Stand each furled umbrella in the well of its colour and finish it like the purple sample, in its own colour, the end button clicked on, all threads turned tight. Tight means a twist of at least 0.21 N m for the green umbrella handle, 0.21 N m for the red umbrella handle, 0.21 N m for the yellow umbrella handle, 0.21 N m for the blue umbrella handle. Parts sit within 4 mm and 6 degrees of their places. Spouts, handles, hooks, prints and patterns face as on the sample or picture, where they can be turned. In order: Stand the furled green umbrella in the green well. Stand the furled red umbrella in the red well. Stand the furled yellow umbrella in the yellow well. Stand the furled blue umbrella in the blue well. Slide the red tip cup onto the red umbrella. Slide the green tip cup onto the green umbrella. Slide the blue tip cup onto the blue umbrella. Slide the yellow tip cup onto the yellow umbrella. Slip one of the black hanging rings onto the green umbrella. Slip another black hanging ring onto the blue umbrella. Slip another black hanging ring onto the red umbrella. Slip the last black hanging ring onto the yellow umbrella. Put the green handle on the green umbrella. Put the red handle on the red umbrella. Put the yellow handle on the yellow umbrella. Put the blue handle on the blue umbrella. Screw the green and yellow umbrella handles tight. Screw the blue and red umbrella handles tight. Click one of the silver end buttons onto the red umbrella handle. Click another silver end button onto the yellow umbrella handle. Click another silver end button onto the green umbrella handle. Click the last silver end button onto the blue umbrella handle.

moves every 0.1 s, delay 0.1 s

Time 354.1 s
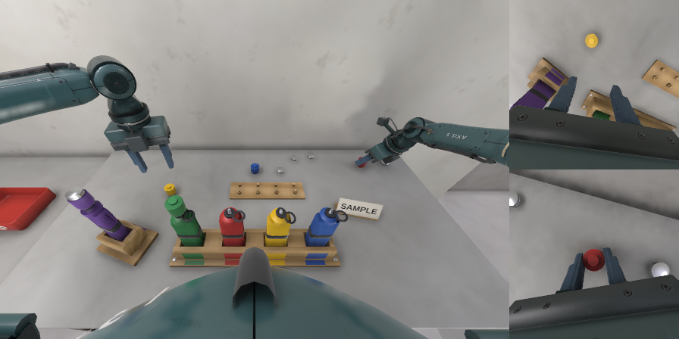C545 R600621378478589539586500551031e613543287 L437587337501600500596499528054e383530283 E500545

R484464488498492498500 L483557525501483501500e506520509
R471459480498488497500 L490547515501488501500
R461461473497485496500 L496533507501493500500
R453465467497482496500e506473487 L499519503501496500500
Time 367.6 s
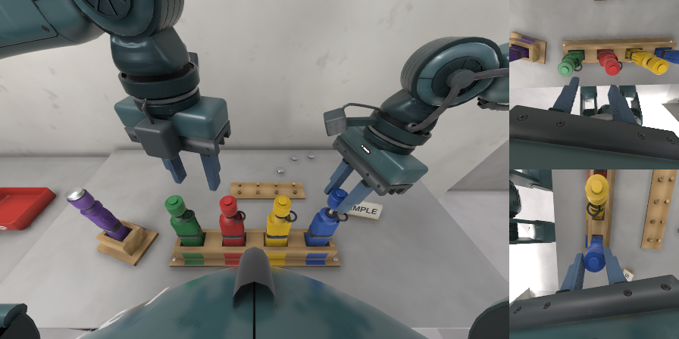C545 R536572297476597493474500597031e617509271 L478555296501600500597499474048e403514296 E500545

hold
R500501500
R500503500
R500505500
R500506500
R501506500
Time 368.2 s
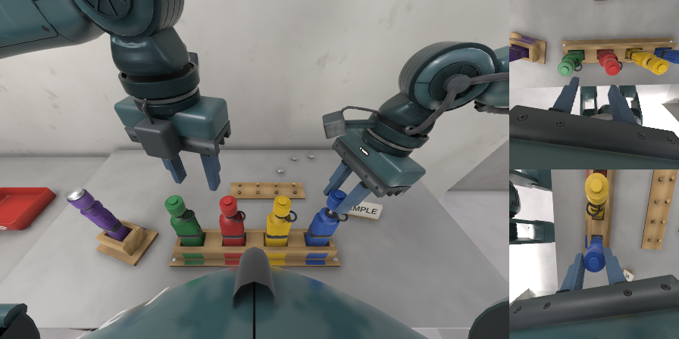C545 R535573297476597493474500597031e617509271 L478555296501600500597499474048e403514296 E500545

R501505500
R500505500
R500505500
R500505501
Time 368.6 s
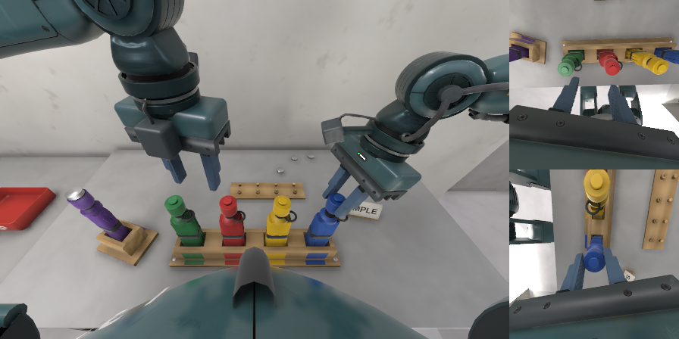C545 R536575297476597493474500596031e617510271 L478555296501600500597499474048e403514296 E500545

R500504501e499497500
R500503500
hold
R500501500
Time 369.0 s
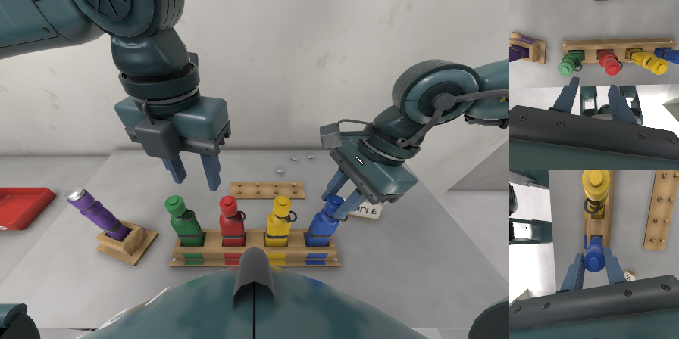C545 R536577297476597493474500597031e617510272 L478556296501600500597499474048e403514296 E500545

hold
hold
R500501500500500500518 L497501501500496500504
L494502501500491500500e494498495
L490503501500479500500e489496491
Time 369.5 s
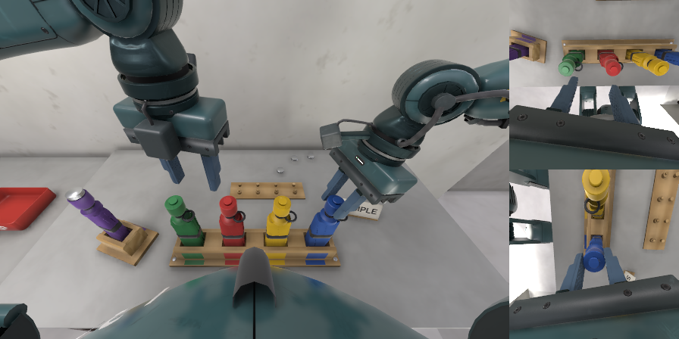C545 R536577297476597493474500597040e617510272 L477556296501600500598499480052e402513295 E500545

R499499500 L486504502499468500500e486496488
R499493500 L483506502499458500500
R500487500501498500500 L482508502500453500500
R500483500503487500500 L483509502500449500500
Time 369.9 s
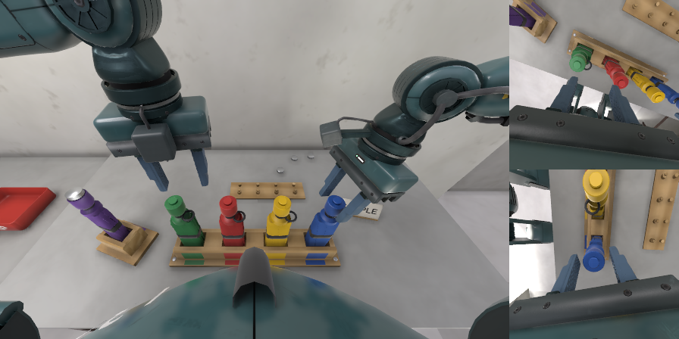C545 R535575297476597493474500596049e617509272 L472558297501600500597499526052e397512291 E500545

R500483500506474500504 L485509502500449500500
R499485500509461501500 L486511502500450500500
R497488500511453501500 L487513501500452500500e488498487
R495490500512449501500 L490513501500460500500
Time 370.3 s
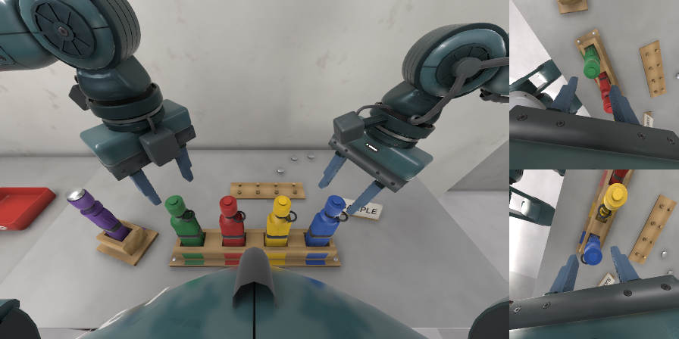C545 R535569297478597494437491577053e617509271 L465562298501600500556499583052e391513286 E500545

R494492500512448501500e494499508 L494512501500470500500
R493494500511448500500e493499510 L497509501500481500500
R492495500511448500500e492500511 L499506500500490500500
R492496500510448500500e493501511 L500503500500496500500
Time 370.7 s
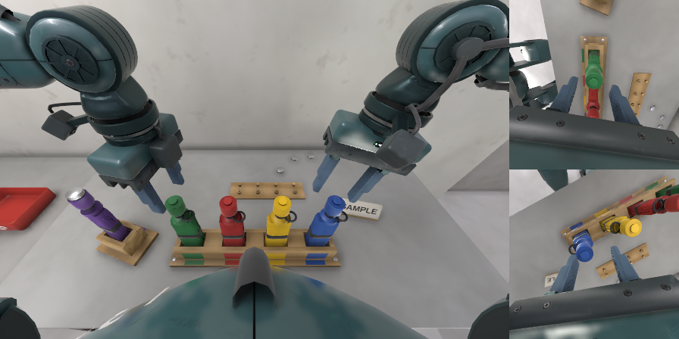C545 R532565297482598495402482503053e614509276 L463567298501600500519500598052e388513283 E500545

R492497500510448501500
R492498500509448501500
R492498500509448500500
R493499500509448500500e491503511
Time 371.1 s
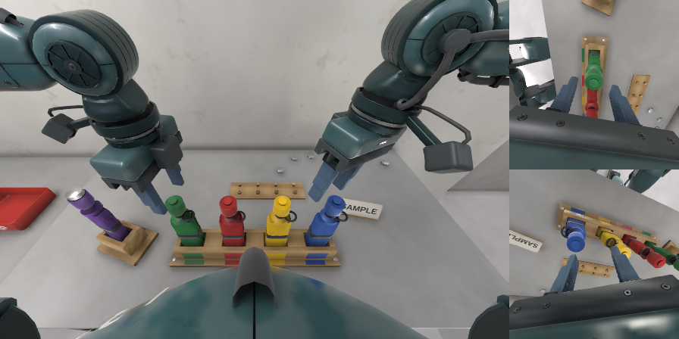C545 R529564297483599495421484441053e612511280 L463567298501600500518500598052e388513283 E500545

R492499500508447500500e491502511
R493499500508447500500e490505512
R492500500508447500500e491506512
R492500500507447500500e490506512
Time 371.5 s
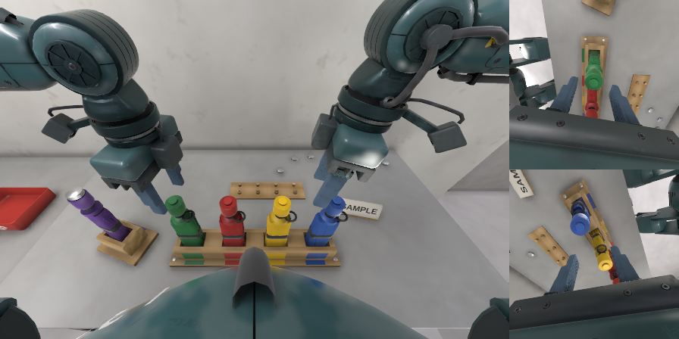C545 R526564297487599497493496400053e607513286 L463567298501600500518500598052e388513283 E500545

R492500500506447499500e490506513
R492500501506447499500e489506513
R493501501506448499500e490507512
R492501500505447499500e489507512
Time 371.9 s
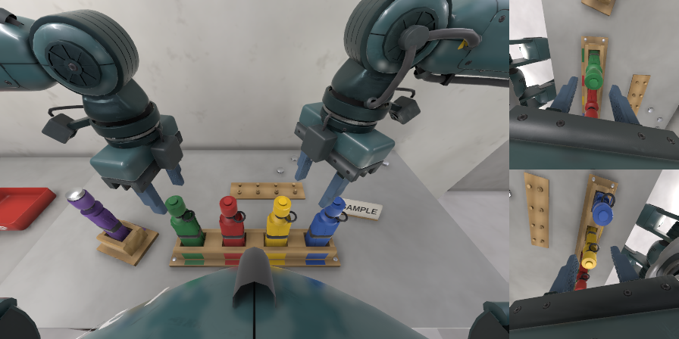C545 R523564298490599497555503417053e604515290 L463567298501600500518500598052e388513283 E500545

R492501500505447499500e488506511
R492501500504447499500
R492501500504447499500
R491502500504446499500
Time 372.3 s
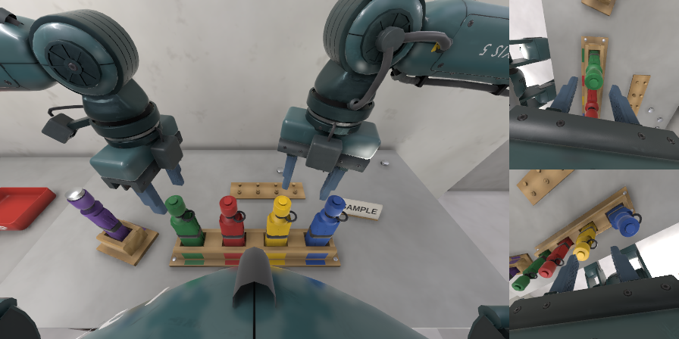C545 R520564297493600497598506479053e599517295 L463567298501600500518500598052e388513283 E500545

R491502500503447499500e486508511
R490503500503447499500e486506510
R490503500503448499500e485508510
R490504500502448498500e485508510
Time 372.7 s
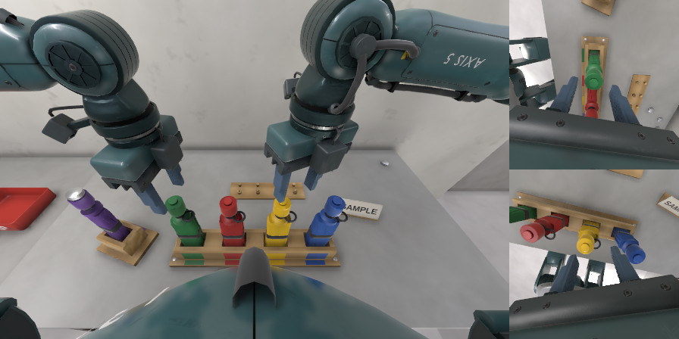C545 R516565297496600498585505552053e593521300 L463567298501600500518500598052e388513283 E500545

R491505500501450498500
R492506500501457498500
R494506500501466499500
R497505500501477499500
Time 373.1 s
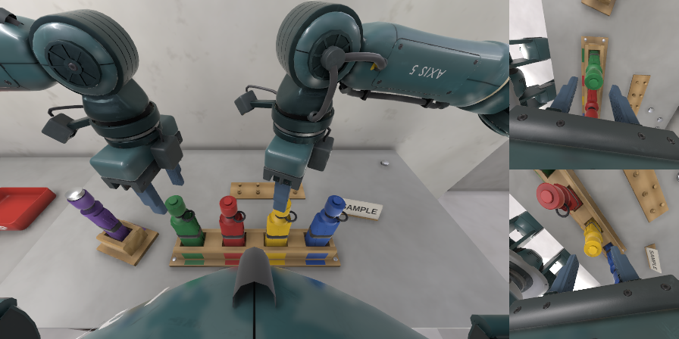C545 R512567297499600499535501594053e587525304 L463567298501600500518500598052e388513283 E500545

R499503500500486500500
hold
R500501500500498500500
hold
